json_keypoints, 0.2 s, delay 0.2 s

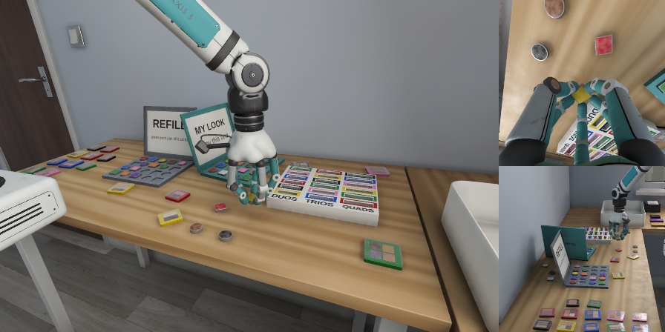R 360 -409 54, 0 0 -100, 88 -48 0, 27, tips 0 -22 147, 20 -6 147, 12 17 147, -12 18 147, -20 -6 147. Base. Camera -115 -586 333, 86 33 -38, 34 -94 -4
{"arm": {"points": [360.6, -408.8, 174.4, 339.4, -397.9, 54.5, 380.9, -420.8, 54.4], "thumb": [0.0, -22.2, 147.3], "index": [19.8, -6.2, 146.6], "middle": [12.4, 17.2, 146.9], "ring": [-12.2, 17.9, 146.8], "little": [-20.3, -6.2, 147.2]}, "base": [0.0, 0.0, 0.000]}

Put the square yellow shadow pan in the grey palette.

{"arm": {"points": [399.8, -297.0, 175.1, 384.7, -291.1, 55.1, 415.0, -302.8, 55.1], "thumb": [0.0, -16.9, 145.0], "index": [14.1, -4.5, 144.3], "middle": [8.1, 10.6, 143.6], "ring": [-10.2, 10.9, 143.8], "little": [-12.2, -3.9, 143.6]}, "base": [0.0, -0.1, 0.000]}
